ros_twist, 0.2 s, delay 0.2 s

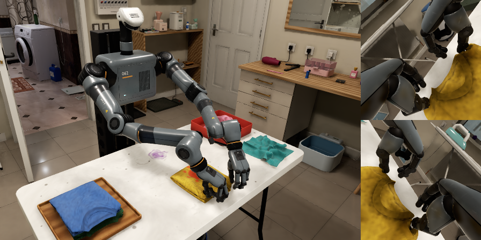R 771 -111 38, 2 1 -100, 90 44 3, 23, tips 17 27 124, 25 66 125, 6 66 124, -13 40 66. L 776 12 37, 2 -1 -100, -91 42 -2, 22, tips 17 -28 123, 25 -66 124, 6 -66 125, -13 -41 67. Base. Camera 1250 -775 735, -64 63 -43, 69 73 4

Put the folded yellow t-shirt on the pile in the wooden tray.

right_twist: {linear: {x: 0.020, y: -0.010, z: 0.063}, angular: {x: 0.06, y: -0.09, z: 0.16}}
right_gripper: {position: 0.026}
right_thumb: {thumb_x: 0.000, thumb_y: -0.009, thumb_z: 0.003}
right_index: {index_x: 0.000, index_y: 0.000, index_z: 0.000}
right_middle: {middle_x: 0.000, middle_y: 0.006, middle_z: 0.000}
right_ring: {ring_x: 0.000, ring_y: 0.000, ring_z: 0.000}
left_twist: {linear: {x: 0.017, y: 0.006, z: 0.064}, angular: {x: -0.03, y: -0.10, z: -0.12}}
left_gripper: {position: 0.026}
left_thumb: {thumb_x: 0.000, thumb_y: 0.009, thumb_z: 0.000}
left_index: {index_x: 0.000, index_y: -0.006, index_z: 0.000}
left_middle: {middle_x: 0.000, middle_y: -0.006, middle_z: 0.000}
left_ring: {ring_x: 0.000, ring_y: 0.000, ring_z: 0.000}
cmd_vel: {linear: {x: 0.000, y: 0.000}, angular: {z: 0.00}}
